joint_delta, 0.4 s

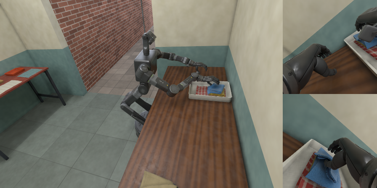R joints 62 6 -69 72 -18 -59 78, 691 28 85, 64 3 -77, 77 0 64, 39, tips 15 20 124, 21 74 125, 4 74 125, -13 74 122, -28 76 109. L joints 47 53 -51 116 11 -58 64, 572 230 113, 50 -5 -87, -87 0 -50, 59, tips 15 -10 125, 21 -84 126, 4 -84 126, -13 -84 122, -27 -86 109. Torso joints 252. Base. Camera 499 -1392 986, -32 75 -58, 94 30 -13

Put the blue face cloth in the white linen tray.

R492498499494484508515501t500499500i500501500m500500500r500500500l500501500 L500500500500500500500501t500500500i500500500m500500500r500500500
